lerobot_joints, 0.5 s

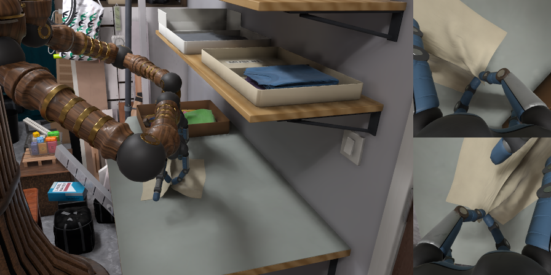R joints 43 69 -103 121 65 -90 104, 526 -97 857, 0 0 -100, 91 -41 0, 0, tips 0 -2 173, 146 0 157, 0 17 176, -146 0 157. L joints 48 69 -101 116 66 -89 46, 568 150 855, 0 0 -100, -91 41 0, 0, tips 0 3 173, 146 0 158, 0 -17 175, -145 0 159. Torso joints 350. Camera 379 -1275 1552, 21 89 -41, 98 -22 3
{"right_j1.pos": 43.4, "right_j2.pos": 69.0, "right_j3.pos": -103.0, "right_j4.pos": 120.6, "right_j5.pos": 65.0, "right_j6.pos": -90.0, "right_j7.pos": 103.9, "right_grip.pos": 0, "right_thumb_x.pos": 0.0, "right_thumb_y.pos": -2.2, "right_thumb_z.pos": 173.2, "right_index_x.pos": 146.0, "right_index_y.pos": -0.1, "right_index_z.pos": 157.4, "right_middle_x.pos": -0.2, "right_middle_y.pos": 17.4, "right_middle_z.pos": 175.8, "right_ring_x.pos": -146.2, "right_ring_y.pos": 0.0, "right_ring_z.pos": 157.3, "left_j1.pos": 48.5, "left_j2.pos": 69.2, "left_j3.pos": -101.5, "left_j4.pos": 116.2, "left_j5.pos": 66.2, "left_j6.pos": -89.1, "left_j7.pos": 45.6, "left_grip.pos": 0, "left_thumb_x.pos": 0.0, "left_thumb_y.pos": 2.6, "left_thumb_z.pos": 173.4, "left_index_x.pos": 145.9, "left_index_y.pos": 0.1, "left_index_z.pos": 157.7, "left_middle_x.pos": 0.1, "left_middle_y.pos": -16.9, "left_middle_z.pos": 175.1, "left_ring_x.pos": -144.6, "left_ring_y.pos": -0.1, "left_ring_z.pos": 158.9, "t1.pos": 350.0}

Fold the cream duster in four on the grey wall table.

{"right_j1.pos": 43.6, "right_j2.pos": 70.3, "right_j3.pos": -100.3, "right_j4.pos": 127.5, "right_j5.pos": 67.9, "right_j6.pos": -93.9, "right_j7.pos": 111.8, "right_grip.pos": 0, "right_thumb_x.pos": 0.0, "right_thumb_y.pos": 10.5, "right_thumb_z.pos": 163.9, "right_index_x.pos": 146.5, "right_index_y.pos": -0.1, "right_index_z.pos": 157.4, "right_middle_x.pos": -0.2, "right_middle_y.pos": 4.4, "right_middle_z.pos": 168.8, "right_ring_x.pos": -146.3, "right_ring_y.pos": 0.0, "right_ring_z.pos": 157.2, "left_j1.pos": 49.8, "left_j2.pos": 71.9, "left_j3.pos": -99.1, "left_j4.pos": 121.9, "left_j5.pos": 70.0, "left_j6.pos": -91.9, "left_j7.pos": 46.6, "left_grip.pos": 0, "left_thumb_x.pos": 0.0, "left_thumb_y.pos": -10.0, "left_thumb_z.pos": 164.1, "left_index_x.pos": 146.7, "left_index_y.pos": 0.1, "left_index_z.pos": 157.4, "left_middle_x.pos": 0.1, "left_middle_y.pos": -4.6, "left_middle_z.pos": 168.9, "left_ring_x.pos": -146.8, "left_ring_y.pos": -0.1, "left_ring_z.pos": 157.4, "t1.pos": 350.7}
